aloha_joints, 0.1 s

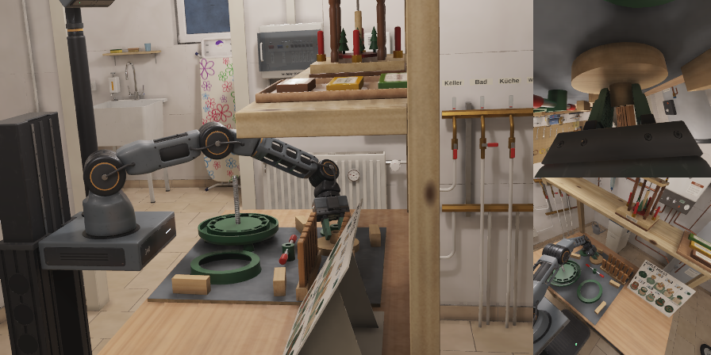R joints -24 72 46 -42 71 -68, 669 137 54, 21 -60 -77, 94 34 0, 31. Torso joints 585. Base. Camera 875 -1728 657, -20 95 -22, 98 19 -6
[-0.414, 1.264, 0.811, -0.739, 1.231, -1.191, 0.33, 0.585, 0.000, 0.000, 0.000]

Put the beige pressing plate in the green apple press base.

[-0.414, 1.255, 0.813, -0.738, 1.236, -1.196, 0.25, 0.586, 0.000, 0.000, 0.000]
